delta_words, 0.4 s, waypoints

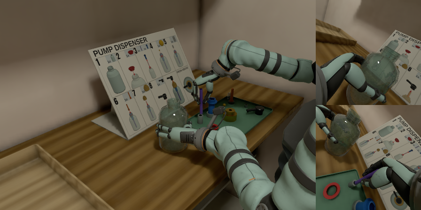R 144 419 856, -2 100 0, -98 -2 19, 4, tips 13 30 104, 20 47 106, 5 46 105. L 35 434 716, -24 24 94, 97 0 25, 81, tips 13 17 100, 18 -82 106, 4 -82 106. Base. Camera 513, -1 45 89, 100 2 0

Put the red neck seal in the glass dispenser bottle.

R right 3 down 4 away 1 tipleft 3 close 2t501503499i500498499m500501500 L right 0 tipaway 0 close 10t500493502i499512502m500508500 B500500500
